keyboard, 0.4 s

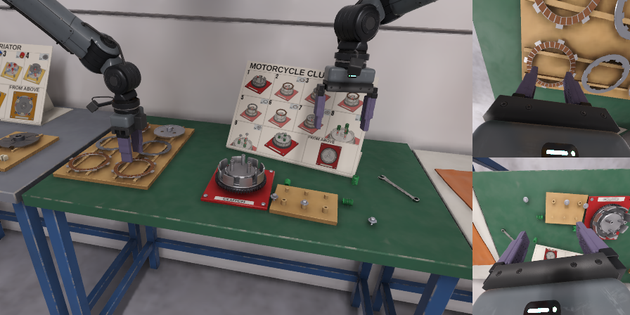R 244 266 691, -1 99 -11, -100 0 3, 94. L -275 420 818, 0 100 0, 20 0 98, 52. Base. Camera 488, 1 46 89, 100 -3 0

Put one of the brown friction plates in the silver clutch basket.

L> f10
